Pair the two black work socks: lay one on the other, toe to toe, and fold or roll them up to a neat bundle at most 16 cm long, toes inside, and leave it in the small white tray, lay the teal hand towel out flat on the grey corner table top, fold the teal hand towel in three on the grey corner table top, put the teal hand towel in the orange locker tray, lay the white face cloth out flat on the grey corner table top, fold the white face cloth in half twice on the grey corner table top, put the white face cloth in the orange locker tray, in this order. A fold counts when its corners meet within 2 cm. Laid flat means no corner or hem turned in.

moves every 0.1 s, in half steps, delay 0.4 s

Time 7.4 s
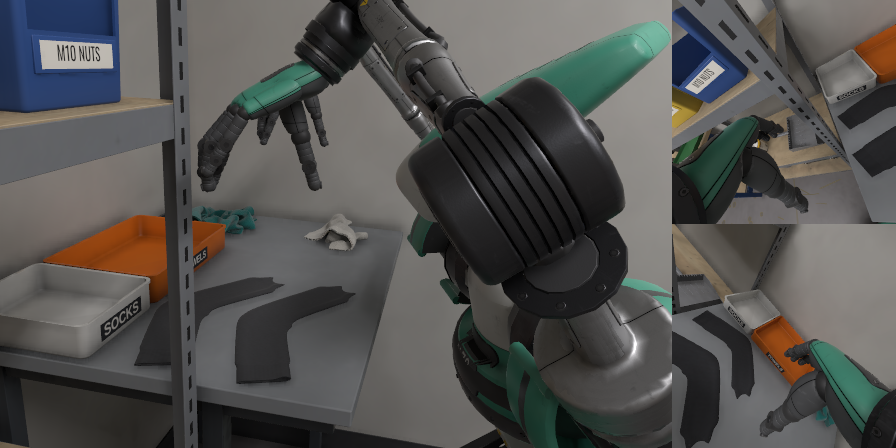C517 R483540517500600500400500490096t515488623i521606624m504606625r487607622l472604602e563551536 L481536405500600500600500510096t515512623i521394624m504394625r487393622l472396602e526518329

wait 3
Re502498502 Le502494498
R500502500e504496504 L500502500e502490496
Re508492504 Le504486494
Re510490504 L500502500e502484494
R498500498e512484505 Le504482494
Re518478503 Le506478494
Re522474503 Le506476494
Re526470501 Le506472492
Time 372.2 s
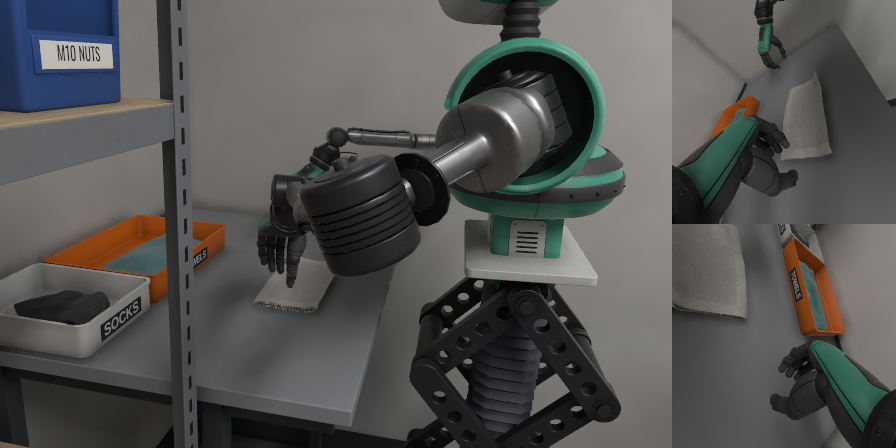C517 R484599585500598521419513443034t515522624i521571625m504571625r488572622l473574609e585549595 L485597483498599510521510403035t515478624i521428625m504428625r487428622l472426609e507536373

R493462436486466495500e447518470
R494466452488470497500e457512476
R498474464492478500500e469508483
R499484478496486500500e480504489
R500492490498494500500
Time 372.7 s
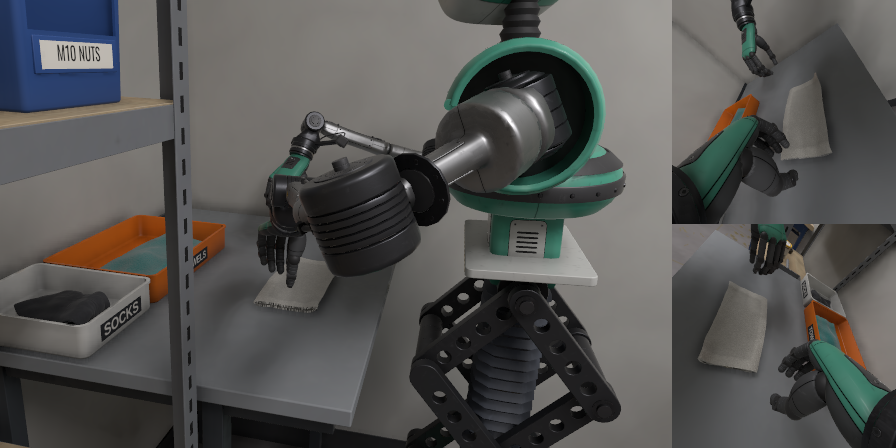C517 R480589561506600502448505415034t515522624i521571625m504571625r488572622l473574609e565561584 L485597483498599510521510403035t515478624i521428625m504428625r487428622l472426609e507536373

R500496498
hold
hold
R497514470t500499500i500501500m500501500r500501500l500501500 L521500527494512504500t500502500i500499500m500499500r500498500l500498500
R493530440t500493500i500507500m500507500r500507500l500507500 L540500554488526507500t500507500i500493500m500493500r500492500l501493500e457508554
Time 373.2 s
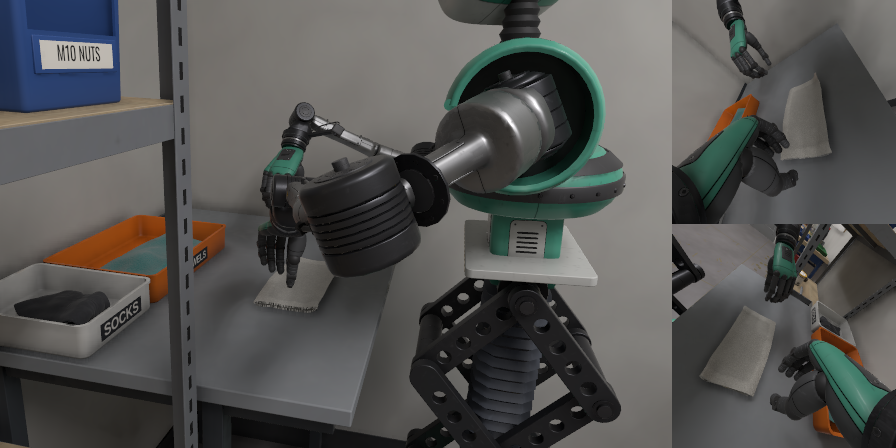C517 R479584554507600499461502408034t515522624i521571625m504571625r488572622l473574609e561562581 L485597483498599510521510403035t515478624i521428625m504428625r487428622l472426609e507536373

R492540422t500490500i500510500m500510500r500510500 L549500572486532509500t500509500i500491500m500491500r500490500
R492538424500498500500l500506500 L545502574488532509500m500493500r500493500l501495500
R492538420498492498500l500504500 L544506580492532508500t500504500l500496500
R492538416496484496500 L542510584496530508500
R492540414494476494500 L540516590498528508500
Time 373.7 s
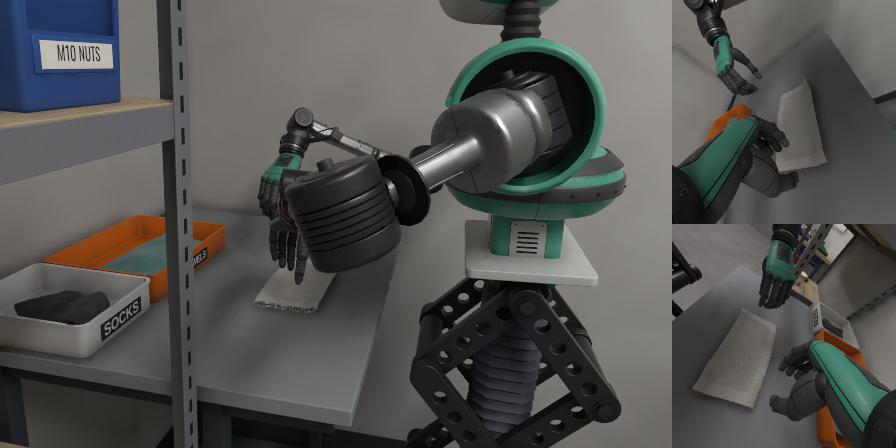C517 R478589544507600499461502408046t515516624i521578626m504578625r488578622l472580609e559565578 L491597491494600504506504400047t515484624i521422625m504422625r487421622l473420609e501538382

R492536418494474492500 L536518590502526508500
R496522446 L521512559502518506500
R499508478498494498500 L509504522
hold
hold
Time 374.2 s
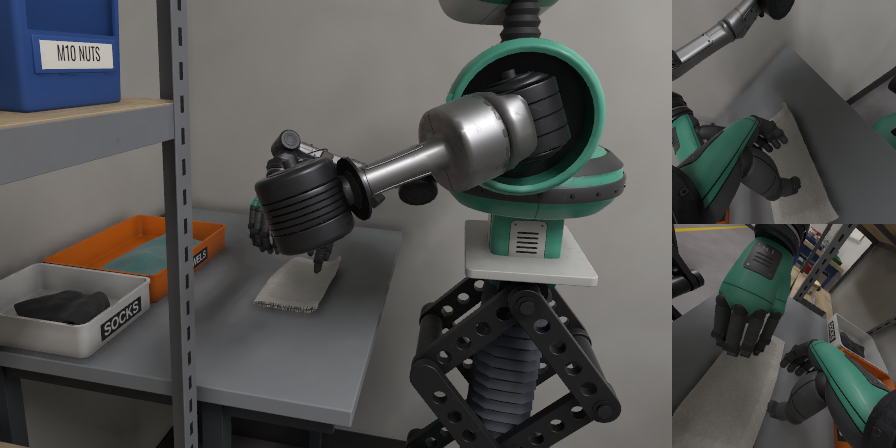C517 R476598525511599497473500404054t515512624i521581625m504581625r487582622l472584609e554569571 L500600511489599501482499402053t515488624i521419625m504419625r487418622l473416609e493542400

hold
hold
R498526498 L496524502e500502504
R496550494 L492546504
R498556492 L492552504
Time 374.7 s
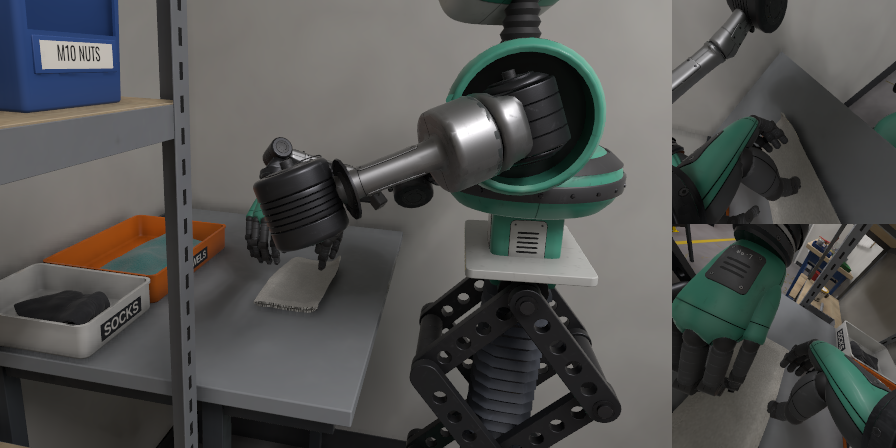C517 R476600520514599496477500403054t515512624i521581625m504581625r487582622l472584609e550570566 L502601516487599503477500403053t515488624i521419625m504419625r487418622l473416609e492544408

R498542496 L496542500
R500536498 L500536500
R502532500 L502532500
R502522500 L502522500
hold
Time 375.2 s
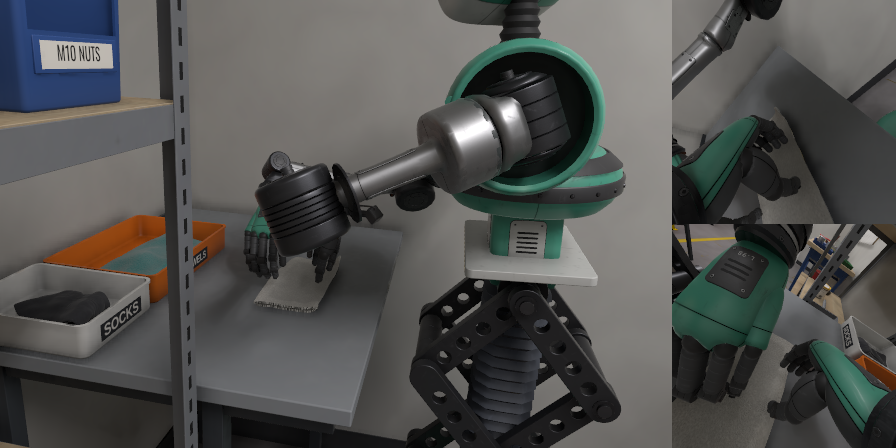C517 R475609520514599496477500403054t515512624i521581625m504581625r487582622l472584609e551571565 L501609516487599503477500403053t515488624i521419625m504419625r487418622l473416609e492546409

R500506500502500500500
Lt501500500i500499501
hold
R502506502t500501500m499501501 Lm500499500
L500508500
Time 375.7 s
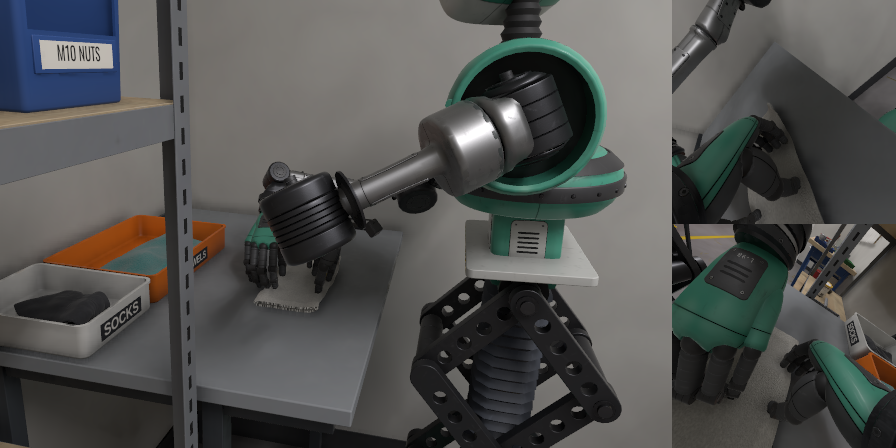C517 R475613519513599496477499403054t515512624i521581625m504581625r487582622l472584609e551572564 L501614516487599503477500403053t514488624i521419625m504419625r487418622l473416609e494548409

L498512500
Rt501501500 Li501498500
hold
Li501497500m501499501
Lt501499501
Rt501504500i500497500m500498501r500497500l500497500 L500510498t501497500i500502500m500502500r500503500l500503500
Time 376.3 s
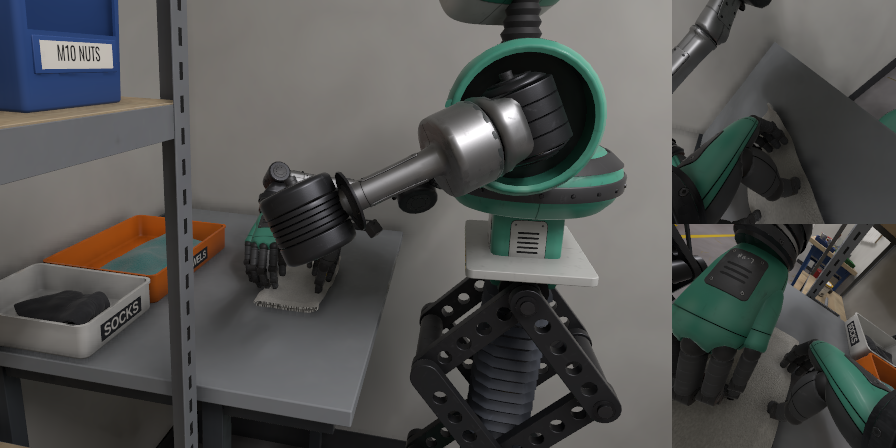C517 R475613519513599497478500403054t515512624i521581625m504581625r487582622l472584609e551572564 L501614517487599504477501403053t514488624i521420626m504419625r487418622l473416609e494549409

Rt500505500i500495500m500495500r500495500l500495500 L500508498t500495500i500505500m500505500r500505500l500505500
Rt500505500r500495500l500495500 Lr500505500l500505500
Rt500505500i500495500m500495500r500495500l500495500 Lt501495500i500505500m500505500r500505500l500505500
Ri500495500m500496500r500495500l500495500 L498508498t501495500i500505500m500505500r500505500l500505500
Rt500504500i500495500m500496500r500495500l500495500 Li500505500m500505500r500505500l500505500
Rt500504500i500495500m500496501r500495500l500495500 Lt501495500i500505500m500505500r500505500l500505500
Rt500505500i500495500m500496501r500495500l500495500 Li500505500m500505500r500505500l500505500
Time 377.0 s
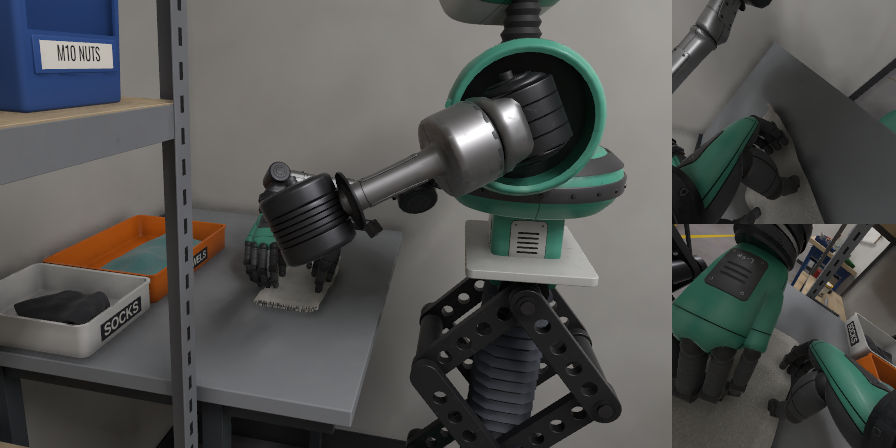C517 R475613519513599497477500403046t515515624i521577625m504576625r488576622l472578609e551572564 L501614517487599504477501403047t514485624i521423625m504424625r487424622l473422609e494549409

Ri500494500m500496501r500495500l500495500 Lt501495500i500505500m500505500r500505500l500505500
Rt499505500i500494500m500495500r500495500l500495500 Lt501495500i500505500m500506500r500505500l500505500
Rt499505500i500494500m500495500r500495500l500495500 Lt501494500i500504500m500506500r500505500l500505500
R500508502t500506500i500493500m500495500r500495500l500495500 Lt500494500i500504500m500506500r500505500l500505500
Rt500507500i500493500m500496501r500495500l500495500 Lt500494500i500504501m500506500r500505500l500505500
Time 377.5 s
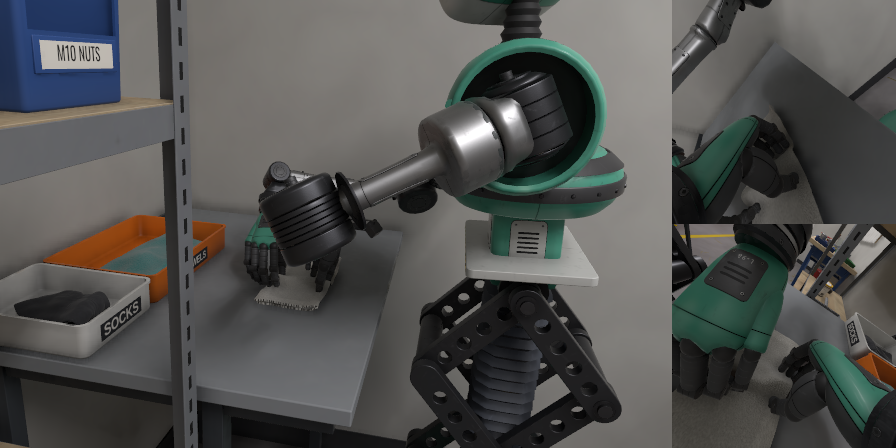C517 R475613519513599497477500403036t516519624i521570626m504570625r488568622l472569609e551572564 L501614517487599504477501403036t514481624i521429625m504430626r487432622l473431609e494549409

Rt500507500i500493500m500496501r500495500l500495500 Lt501494499i501504500m500506499r500505500l500505500
Rt499507499i500493499m500496500r500495500l500495500 Lt501493500i501505500m500507499r500505500l500505500
Rt499508499i500492499m500496500r500494500l500495500 Lt501494500i500506500m500506500r500505500l500505500
Rt499508499i500492499m500496500r500494500l500495500 Lt501494500m500506500r500505500l500505500
Rt500502500m500496501r500494500l500495500 Lt501492500i500506500m500506500r500505500l500505500
